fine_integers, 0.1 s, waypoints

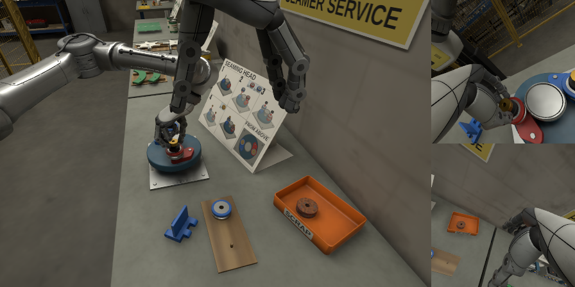R 602 115 1332, 0 0 -100, 100 0 0, 104, tips 9 -10 133, 25 112 135, 7 113 135, -11 113 131. L 473 492 1005, 0 0 -100, 93 36 0, 25, tips 15 -28 134, 26 -70 136, 6 -70 136, -11 -47 60. Camera 566 -138 1457, 5 80 -60, 100 -8 -2
60224,11529,133221,-22212,-22214,47,10370,876,-995,13308,2491,11223,13493,654,11267,13535,-1140,11307,13135,47324,49236,100513,17767,25894,-35,2537,1487,-2815,13419,2621,-6953,13581,578,-6992,13565,-1074,-4696,6031

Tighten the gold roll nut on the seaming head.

60217,11553,133226,-22215,-22215,26,10370,877,-993,13309,2491,11221,13493,655,11266,13535,-1140,11305,13136,47321,49275,100510,8726,30190,-22,3526,1387,-2415,13419,2530,-7693,13492,577,-7715,13473,-1074,-4496,6531
